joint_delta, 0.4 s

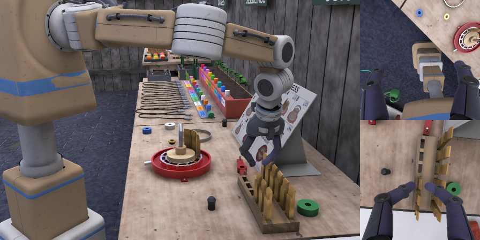R joints 99 90 -113 83 -64 15 127, 304 -580 145, 21 21 -95, 74 -67 1, 17, tips 0 -17 146, 0 17 146. L joints 143 -1 -126 80 -64 57 -102, 396 103 422, 0 0 -100, 0 -100 0, 126, tips 0 75 146, 0 -74 147. Torso joints 584. Base. Camera -453 -960 533, 72 62 -31, 65 -76 -2

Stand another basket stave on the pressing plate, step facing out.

R467495480484557518526501t500500500i500500500 B500500500
